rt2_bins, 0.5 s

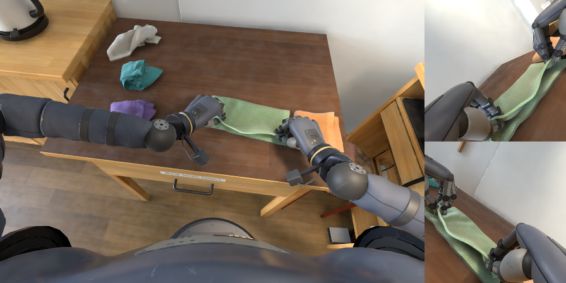R 414 -194 833, 45 24 -86, 86 13 49, 0, tips 17 40 125, 22 51 126, 6 47 125, -12 47 122, -27 49 109. L 466 -22 832, 36 -34 -87, -64 59 -49, 0, tips 15 -40 125, 23 -52 126, 4 -50 124, -12 -47 122, -27 -49 109. Base. Head 0 62. Camera 114 0 1347, 47 0 -88, 0 -100 0

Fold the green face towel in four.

0 130 129 129 128 128 128 220 124 89 143 130 157 137 128 148 133 128 143 128 127 145 129 128 127 129 128 128 128 218 124 166 142 130 100 135 127 110 131 127 111 130 127 111 129 128 128 128 128 128
